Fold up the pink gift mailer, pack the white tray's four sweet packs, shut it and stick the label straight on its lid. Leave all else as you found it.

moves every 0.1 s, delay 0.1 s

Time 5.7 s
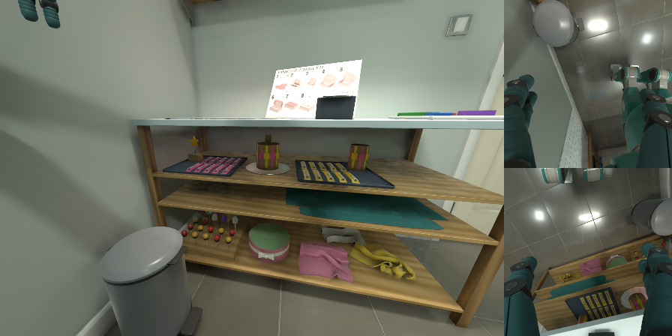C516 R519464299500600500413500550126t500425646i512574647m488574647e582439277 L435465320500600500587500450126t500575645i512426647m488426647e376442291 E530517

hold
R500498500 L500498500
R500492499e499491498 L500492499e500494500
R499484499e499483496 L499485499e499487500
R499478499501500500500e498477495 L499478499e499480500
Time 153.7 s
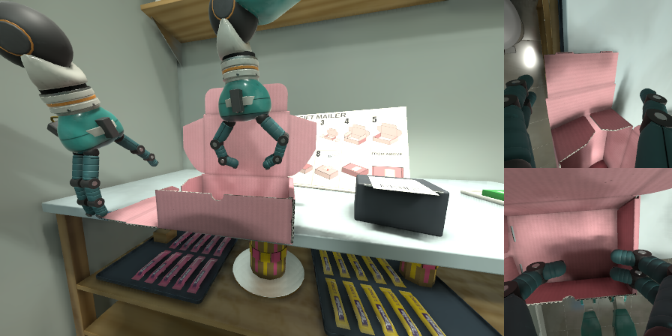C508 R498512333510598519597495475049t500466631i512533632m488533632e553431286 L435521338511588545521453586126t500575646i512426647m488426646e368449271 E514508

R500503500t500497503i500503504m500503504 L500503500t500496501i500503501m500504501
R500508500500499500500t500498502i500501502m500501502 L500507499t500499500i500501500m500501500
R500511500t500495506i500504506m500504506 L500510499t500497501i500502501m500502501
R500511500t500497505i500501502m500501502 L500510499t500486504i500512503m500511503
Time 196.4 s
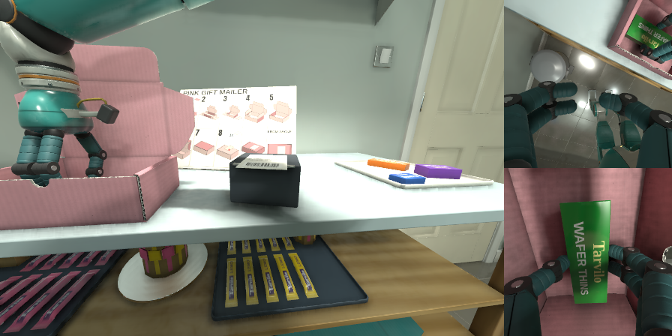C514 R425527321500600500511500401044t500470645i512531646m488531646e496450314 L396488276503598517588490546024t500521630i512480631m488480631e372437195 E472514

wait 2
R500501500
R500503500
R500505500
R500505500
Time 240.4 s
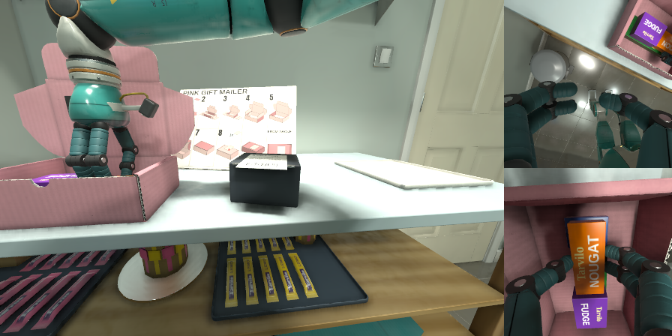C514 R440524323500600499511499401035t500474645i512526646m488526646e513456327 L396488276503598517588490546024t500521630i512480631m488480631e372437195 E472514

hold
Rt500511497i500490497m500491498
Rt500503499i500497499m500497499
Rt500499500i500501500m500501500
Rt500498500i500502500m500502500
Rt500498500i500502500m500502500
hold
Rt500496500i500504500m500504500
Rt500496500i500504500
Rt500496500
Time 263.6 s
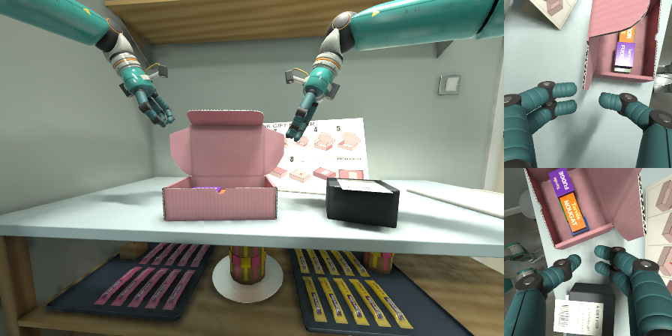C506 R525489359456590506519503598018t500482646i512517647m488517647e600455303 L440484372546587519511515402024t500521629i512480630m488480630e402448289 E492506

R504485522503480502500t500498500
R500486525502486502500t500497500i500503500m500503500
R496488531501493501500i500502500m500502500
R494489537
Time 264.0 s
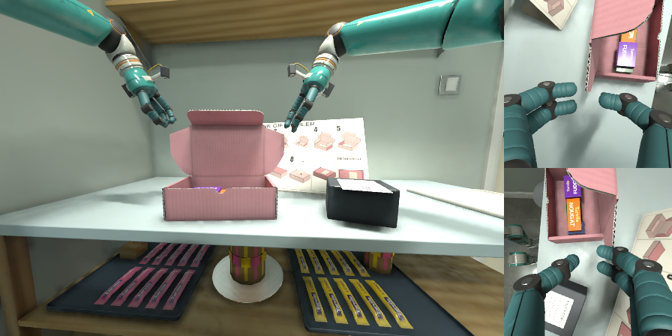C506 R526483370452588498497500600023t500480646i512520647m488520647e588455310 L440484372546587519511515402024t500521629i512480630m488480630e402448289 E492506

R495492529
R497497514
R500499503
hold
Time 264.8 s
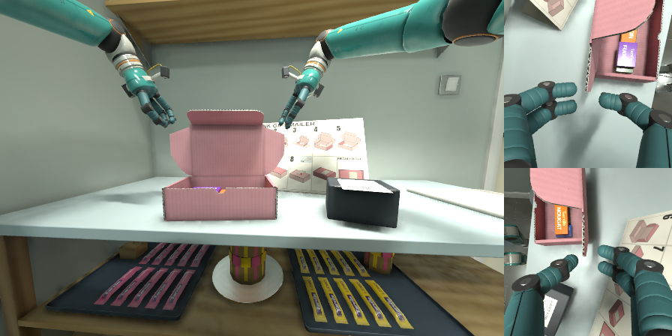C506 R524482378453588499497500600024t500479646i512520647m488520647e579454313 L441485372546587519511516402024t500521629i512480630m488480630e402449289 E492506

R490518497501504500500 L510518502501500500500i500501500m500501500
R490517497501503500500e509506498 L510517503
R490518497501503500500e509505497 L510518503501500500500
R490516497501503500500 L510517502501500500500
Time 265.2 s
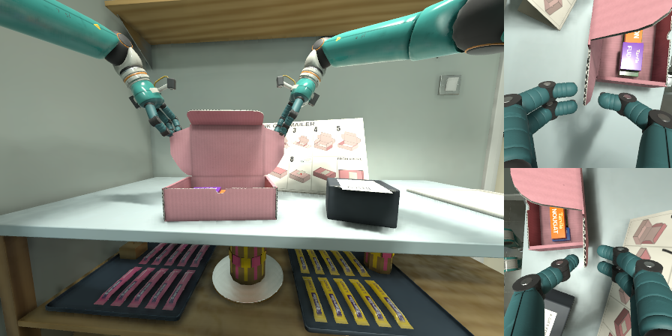C506 R520489376453588502502499600022t500480646i512519647m488519647e582456312 L445492373546587520511517402022t500520629i512481630m488481630e401451289 E492506

R494511498 L506511501501500500500
hold
hold
Rt500503500i500497500m500497500 Lt500497500i500503500m500503500
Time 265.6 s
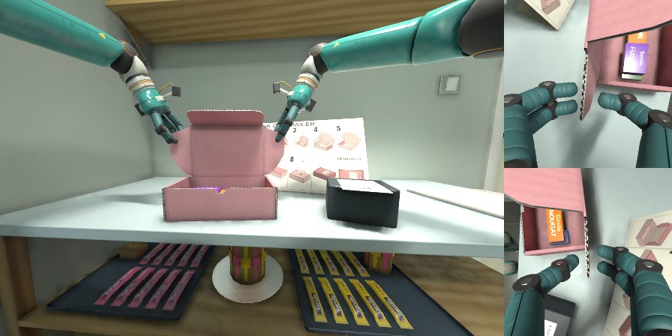C506 R518492376453588504504498600022t500480646i512519647m488519647e584458312 L447496374546586521511518402022t500520629i512481630m488481630e401453290 E492506

R500500500t500506498i500495499m500496499 Lt500496498i500503499m500503499
Rt500502500i500497500m500497500 Lt500498500i500503500m500502500
Rt500507497i500494498m500495498 Lt500496498i500504499m500504499
Rt500501501i500498500m500497500 Lt500499501i500502501m500502501
Rt500505499i500496499m500496499 Lt500499500i500502500m500502500
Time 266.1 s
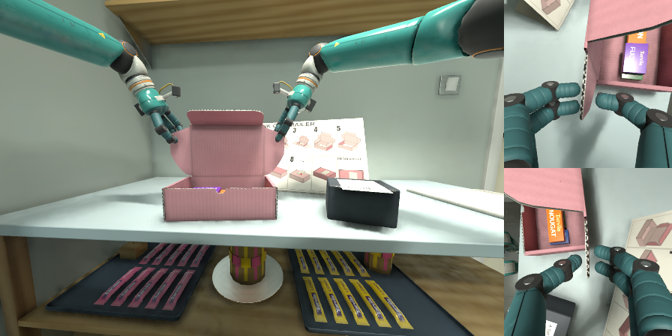C506 R518492376453588504504498600012t500486644i512514646m488515646e584458312 L447496374546586521511518402014t500516628i512485630m488484630e401453290 E492506

R499501500t500499502i500500501m500500501 Lt500493496i500506497m500506497
Rt500506498i500495499m500496499 Lt500499500i500502500m500502500
Rt500498501i500501501m500502501 Lt500494498i500505498m500505498
Rt500501501i500498501m500498501 Lt500501502i500500501m500500501
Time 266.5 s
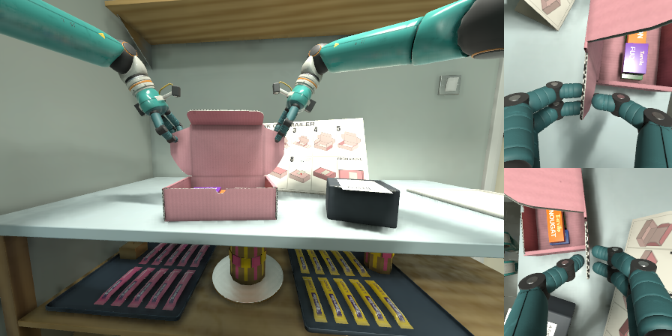C506 R518492376453588504504498600008t500487645i512512646m488513646e584458312 L447496374546586521511518402006t500512627i512489629m488488629e401453290 E492506

Rt500503499i500498499m500498499 Lt500495498i500504498m500504498
Rt500501500i500499500m500498500 Lt500501501i500500501m500500501
Lt500495498i500504499m500504499
Rt500502501i500498501m500498501 Lt500492496i500508497m500507497
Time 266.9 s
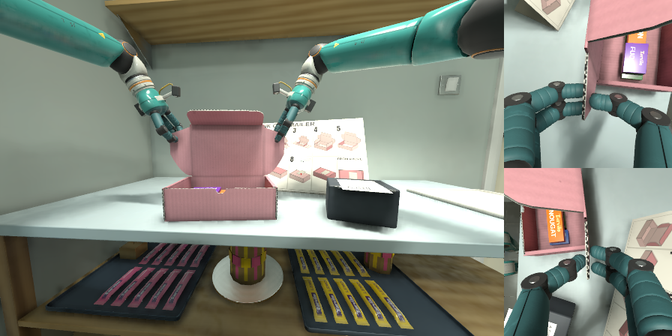C506 R518493376453588504504498600004t500490644i512510646m488511646e584458312 L447496374546586521511518402002t500510627i512490629m488490628e401453290 E492506

Rt500503501i500496501m500497501 Lt500486491i500513493m500512493
Ri500495500m500496500 Lm500511494
Rt500499500i500495500m500495500 Lt500486491i500512493m500512494
Rt500506497i500495497m500496498
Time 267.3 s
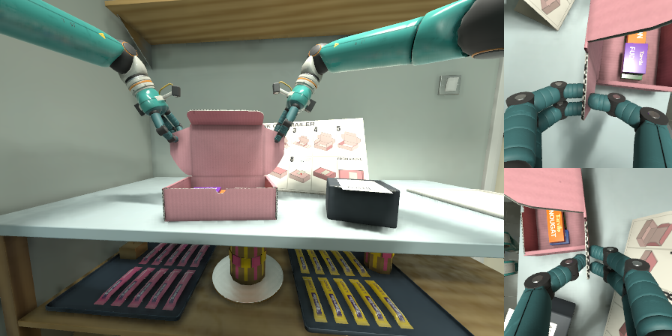C506 R518492376453588504504498600001t500490646i512508647m488508647e584458312 L447496374546586521511518402000t500508627i512492629m488492629e401453290 E492506

Rt500517491i500487493m500488494
Rt500528484i500480489m500482490 Li500513493m500512493
Rt500529482i500478488m500480489
R500500500
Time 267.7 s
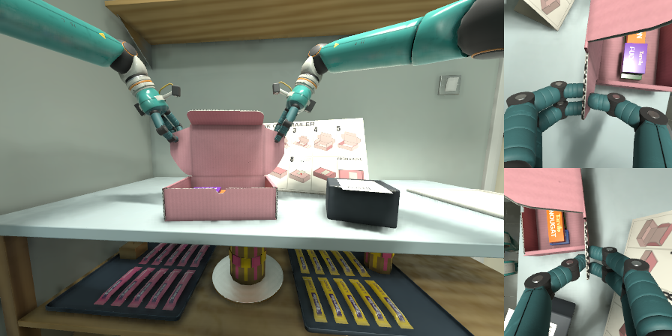C506 R518493376453588504504498600000t500493645i512507646m488507646e584458312 L447496374546586521511518402000t500508627i512492629m488492629e401453290 E492506

hold
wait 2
R499500497500510501500 L501501497499489500500
R498500493500520501500 L502500494498479499500
R498500490500524501500 L503500492498475498500
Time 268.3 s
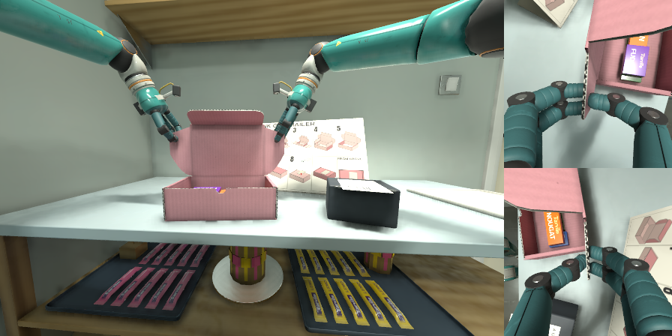C506 R518493375453588508514498599000t500493645i512507646m488507646e585458311 L447496373543587524521516404000t500508627i512492629m488492629e400452289 E492506

R497500491500524501500 L503500493498474498500
R497500492500524501500 L503500493498474498500e491483487
R496500492500524501500 L504500493498474498500e496482490
R495500492500525501500t500526483m500478488 L504500493498475498500e499483492
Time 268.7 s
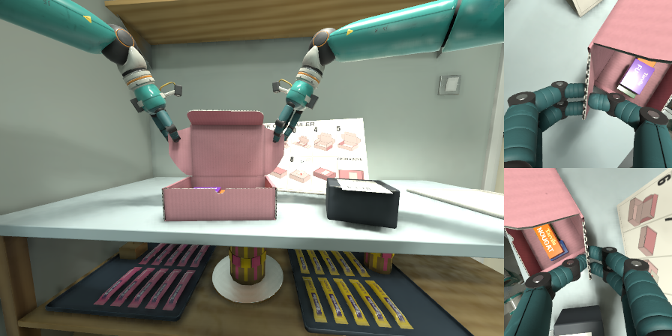C506 R517493371460588527551498586000t500493644i512506646m488508646e594455306 L448496369533587537559511420000t500508628i512493629m488492629e393445282 E492506

R494500492500525501500 L505500494498475497500
R493500493500526501500 L506500494498475496500
R492500493499526501500 L507500494498475496500
R491500493499526501500 L508500494498476496500
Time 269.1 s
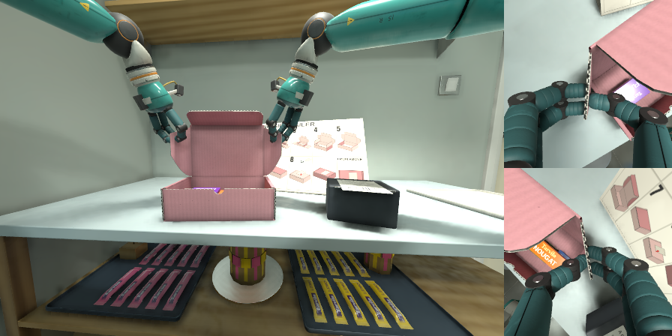C506 R514493369471587540579498561000t500493644i512506646m488508646e593451306 L450496367523587544584505446000t500508628i512493629m488492629e394439280 E492506

R491500493500526501500 L508500495498476496500
R490501494501526501500e482489505 L510500496499475497500e515484501
R488501494501527501500 L511500496501474498500e519483503
R487501495502526501500 L512501497502474498500e522483504
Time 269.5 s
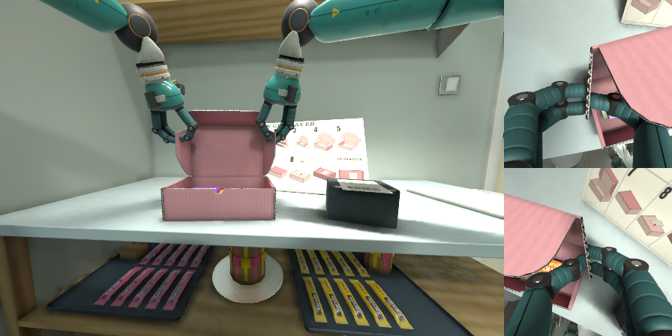C506 R511493366487587548596499527000t500494644i512506646m488508646e586447308 L453496365509587549598501480000t500508628i512493629m488493629e400433280 E492506

R486502496502526502500 L513501498502475498500e524486506
R486502497502526502500 L515501497502475499500
R486502496503525502500 L515502497503476499500
R489505494506518502500 L513503495506482499500
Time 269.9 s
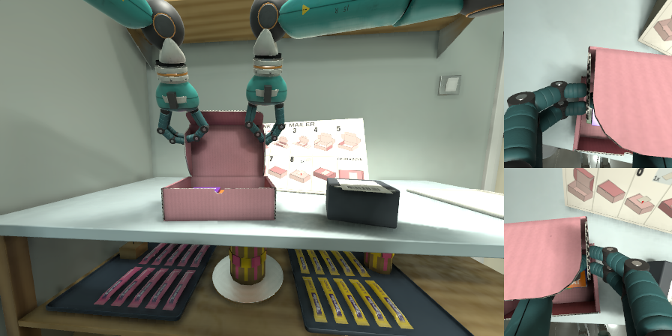C506 R506493365505585553599501489000t500494644i512508646m488507646e574444311 L457497364491585553598499517000t500507628i512492630m488492629e411428283 E492506

R492507490510511502500t500525484i500476487 L510506492510489499500
R495510487513505501500 L507508489513495500500e499498498
R496512486514501500500 L506510487515500500500e492504499
R498513487514498500500 L505511489515502501500e491507501
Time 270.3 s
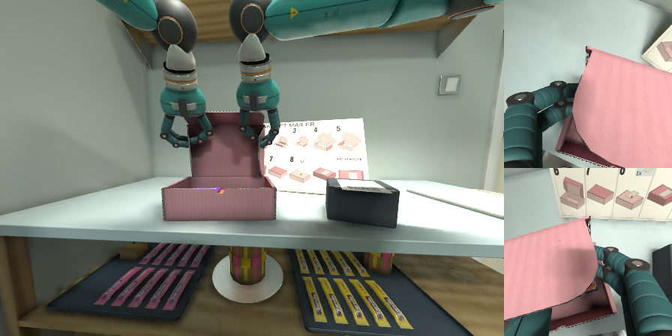C506 R504496360510574567598506479000t500494644i512508647m488507645e572445312 L459499360485574566596494528000t500507628i512491630m488492629e411427283 E492506

R498514489514497500500 L505512490514503501500e495507502
R499515490513497500500 L505513491513504502500
R499516491513496499500 L504513492513505502500
R500516491513495498500 L503513492513505503500
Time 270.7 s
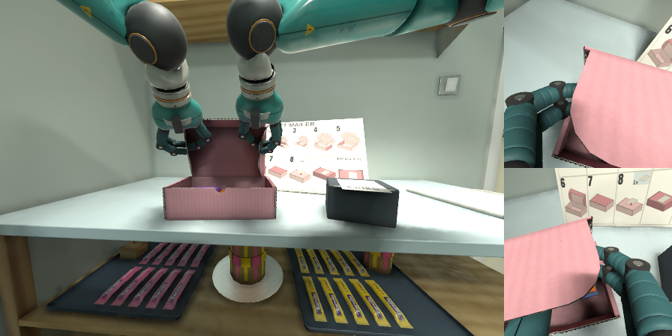C506 R504500356508558581598510484000t500494644i512509647m488506645e572447313 L459502356486558580597491523000t500507628i512490630m488492629e409429284 E492506

R501517492513495497500 L502514493513505503500t500487489i500515491m500512494
R502516493512495497500i500474486m500480490 L502513493513506504500
R502516494512494497500e494511504 L501513494512506505500
R502516494512494496500e490505503 L500512494512506505500e504512509
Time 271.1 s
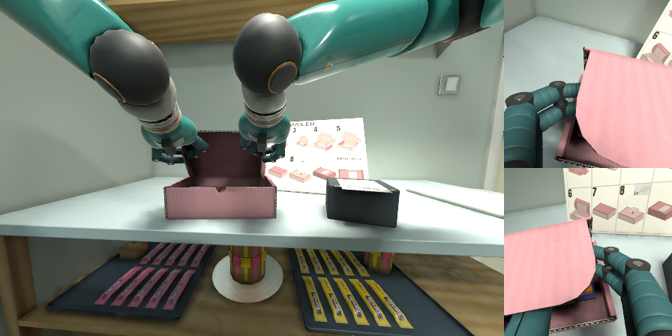C506 R506506352504541591599509492000t500493644i512508646m488506645e570452315 L458508353489542590599492515000t500507628i512491630m488492630e408436287 E492506

R502514494511494496500e486500502 L500511494511506505500e513505508
R501510496507496497500e490500502 L501508496507505504500e514502506
Le507497502
R499503500
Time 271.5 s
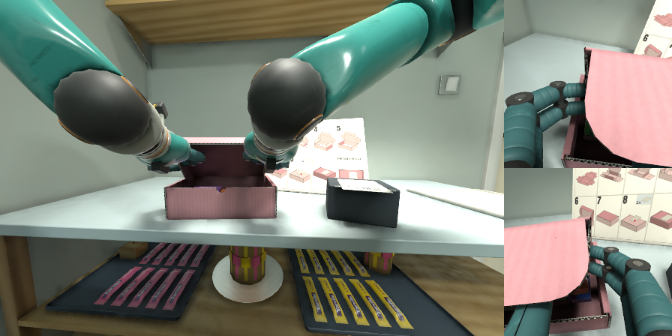C506 R506508350500530595600506498000t500493644i512508646m488506646e567452315 L458510351493531595599495509000t500507628i512491630m488492630e412437289 E492506

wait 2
Lt500489492i500511494m500509495
Lt500496497i500504498m500503498
Lt500501500i500499500m500499500
Lt500502500i500498500m500498500
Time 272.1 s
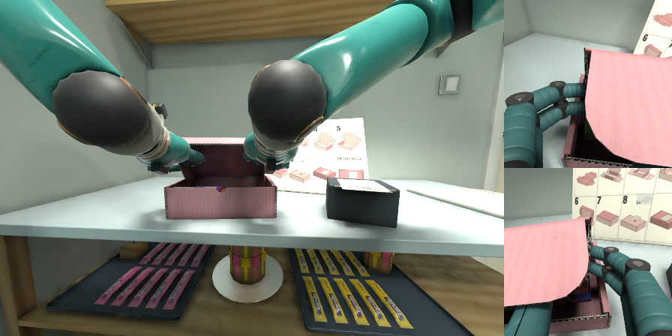C506 R506508350500530595600506498000t500493644i512508646m488506646e567452315 L458510351493531595599495509000t500507628i512491630m488492630e412437289 E492506

hold
hold
Lt500503500i500498500m500497500
hold
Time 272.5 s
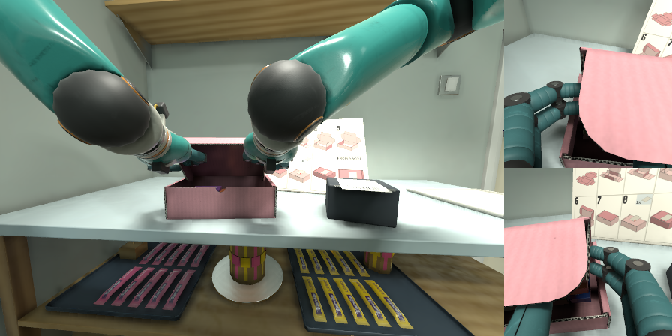C506 R506508350500530595600506498000t500493644i512508646m488506646e567452315 L458510351494531595600495508003t500509628i512488630m488490630e412437289 E492506

hold
Li500499499m500499499
Lt500504500i500497499m500497499
Li500497500m500496500
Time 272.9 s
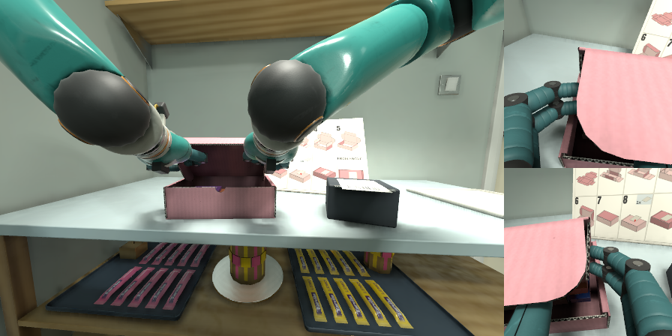C506 R506508350500530595600506498000t500493644i512508646m488506646e567452315 L458510351494531595600496508008t500512628i512485630m488487630e412437289 E492506

Lt500504501i500497500
Lm500498500
Lt500504501i500496500m500497500
Li500498501m500497500
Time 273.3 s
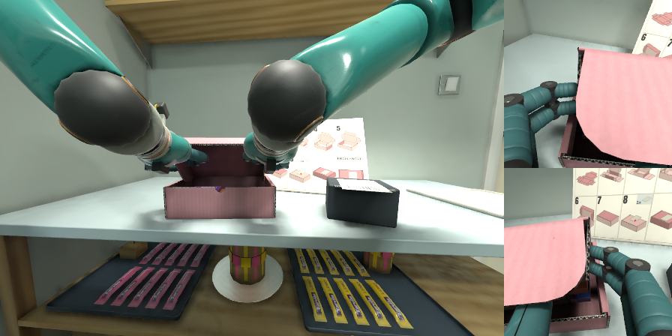C506 R506508350500530595600506498000t500493644i512508646m488506646e567452315 L458510351494531595600496508016t500516629i512482630m488483630e412437289 E492506

hold
Li500501500
L500500499499500500500t500501500
L500503493494500499500m500501500
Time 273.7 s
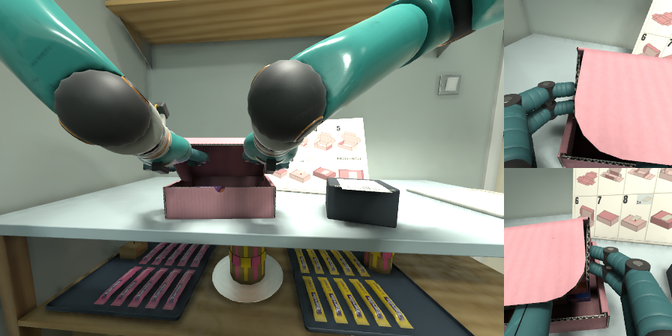C506 R506508350500530595600506498000t500493644i512508646m488507646e567452315 L458510351494531595600496508022t500519629i512480631m488479631e412437289 E492506

R499501501 L500505486487499499500t500501500e489493492
L500506483484499500500m500502500e483494490
L498506484483500500500e482496489
L490505488483500500500e477493484
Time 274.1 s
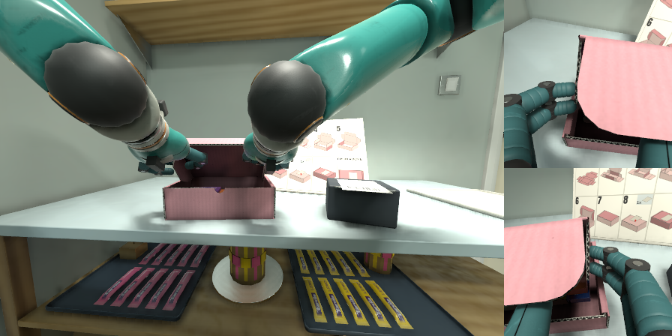C506 R506509350500531595600506498000t500493644i512507646m488507646e567452315 L458513345493548587599497510022t500520629i512480631m488480631e406435285 E492506

L481501494483500499500e473494479
L473499498483500499500i500501500e468497475
L470497501484500499500e468500475
L469497501484500500500e472502477
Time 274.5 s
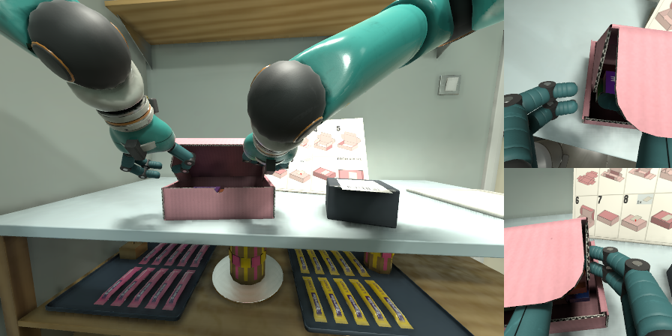C506 R506509350500531595600506498000t500493644i512507646m488507646e566452315 L450513342494568573599498510022t500520629i512481630m488481631e393433275 E492506

L471495501484501500500t500502500i500498500m500498500e479499479
L480485502485508501500e481499479
L489474503487516502500t500504500i500496500m500496500e485498481
L495468503488521502500
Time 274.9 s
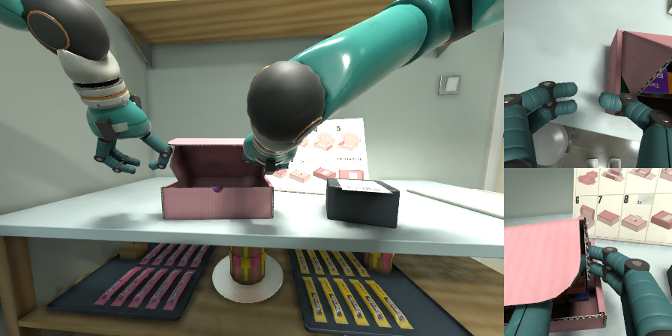C506 R506509350500531595600505498000t500493644i512507646m488507646e566452315 L440509343498583556600500503025t500522629i512480631m488479631e385433267 E492506

L498465503488523501500t500504500i500497500m500497500
L500465503488523501500t500503500i500497500m500497500
Ri500477487m500478488 L502467503489524502500t500503500i500497500m500497500
L508474503490525501500t500503500i500497500m500497500
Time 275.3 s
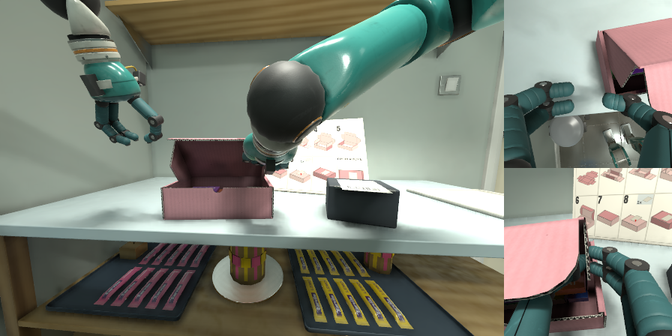C506 R506509350500531595600505498000t500493644i512507646m488507646e566452315 L440494344513591540595500470032t500526629i512476631m488476631e384431264 E492506

L514481503491525501500t500503500i500497500m500497500
L520490504493525501500t500504500i500496500m500496500
L525495505495525500500
L527500505495525500500t500504500i500496500m500496500e521503522
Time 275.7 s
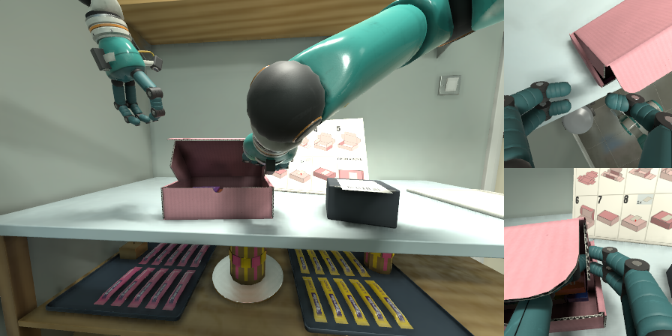C506 R506509350500531595600505498000t500493644i512507646m488507646e566452315 L446487345523595523578496438040t500529629i512472631m488472631e390433272 E492506

L528501505495526500500e524504524
L529501505495526500500t500504502i500496502m500496502e526507525
L528502505495525499500t500502501i500497501m500498501e528508525
L529502504495525499500t500503503i500496504m500496504
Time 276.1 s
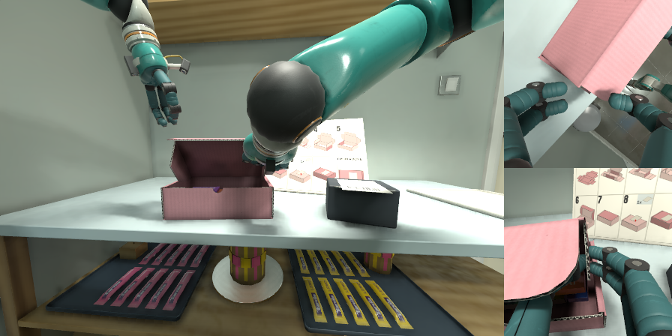C506 R506509350500531595600505498000t500493644i512507646m488507646e566452315 L457487346528596508553491416047t500533630i512469631m488469631e398434280 E492506

L529501505495525500500t500503504i500495505m500495505
L528502505495525500500t500504505i500496505m500495505
L527503504496523500500t500503504i500497504m500497504
L523509502497516500500t500502503
